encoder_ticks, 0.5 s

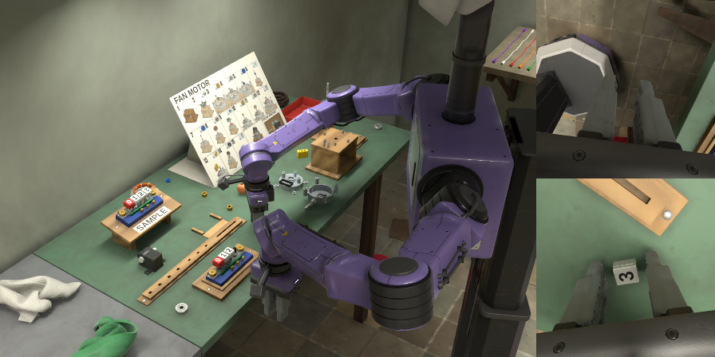R joints 64 36 100 92 37 102 5, 512 -140 840, 0 0 -100, 31 -95 0, 40. L joints 124 71 45 127 -64 -87 -39, 398 281 941, 0 0 -100, 90 -44 0, 22. Torso joints 784. Base. Camera 256 1236 1916, 13 -82 -55, -99 -15 -1
2771,2462,3182,3091,2471,3203,2102,40,3456,2861,2557,3496,1318,1055,1607,22,784,0,0,2048

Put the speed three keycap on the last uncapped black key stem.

2784,2466,3183,3101,2476,3217,2100,0,3456,2861,2557,3496,1318,1055,1607,22,784,0,0,2048
